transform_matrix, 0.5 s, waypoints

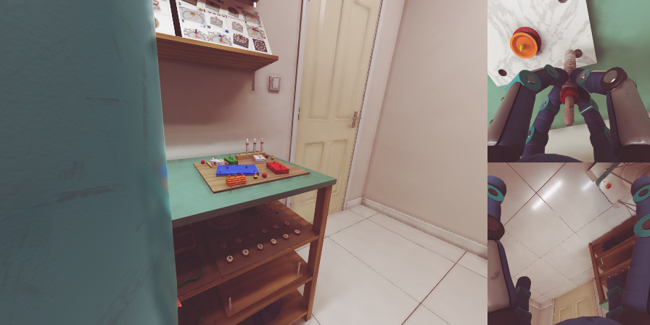R 271 -389 1248, 0 0 -100, 0 100 0, 126, tips 0 -73 123, 72 0 123, 0 72 123, -72 0 123. L -78 840 923, 1 0 -100, -92 -39 -1, 8, tips 0 11 122, 10 0 123, 0 -11 123, -12 0 122. Base. Head 60 16. Camera 122 80 1035, 49 83 -27, 86 -51 0
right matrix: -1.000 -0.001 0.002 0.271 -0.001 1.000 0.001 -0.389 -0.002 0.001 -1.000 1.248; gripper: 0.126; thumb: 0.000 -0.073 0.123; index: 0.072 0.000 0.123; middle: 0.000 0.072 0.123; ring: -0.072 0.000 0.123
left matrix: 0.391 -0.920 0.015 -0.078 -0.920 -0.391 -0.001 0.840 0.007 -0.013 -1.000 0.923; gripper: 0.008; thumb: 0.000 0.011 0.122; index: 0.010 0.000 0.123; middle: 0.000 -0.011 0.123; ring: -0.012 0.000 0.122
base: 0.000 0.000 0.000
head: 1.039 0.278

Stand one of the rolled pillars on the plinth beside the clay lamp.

right matrix: -1.000 -0.001 -0.001 0.274 -0.001 1.000 0.000 -0.389 0.001 0.000 -1.000 1.248
left matrix: 0.391 -0.920 0.013 -0.077 -0.920 -0.391 -0.001 0.840 0.007 -0.012 -1.000 0.923; gripper: 0.000; thumb: 0.000 0.002 0.117; index: -0.001 0.001 0.117; middle: -0.001 0.003 0.115; ring: 0.001 0.001 0.115
base: 0.000 0.000 0.005
head: 1.037 0.279
